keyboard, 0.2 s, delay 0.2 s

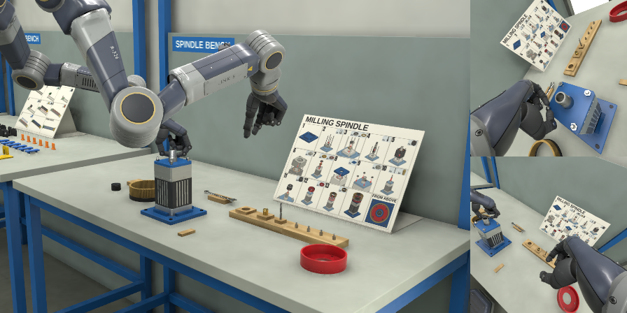R 41 230 1284, -29 94 17, 49 -1 87, 12, tips 15 28 125, 15 66 125, 6 44 74, -10 40 66, -21 39 60. L -177 373 1607, 0 100 0, -98 0 -21, 3, tips 18 -34 106, 18 -60 108, 7 -44 74, -10 -40 65, -21 -39 59. Base. Camera 1382, 0 22 98, 100 -1 0

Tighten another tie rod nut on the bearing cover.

R> x1 L> a1 q18 x3 thumb 0 2 -1 index 1 -1 -1
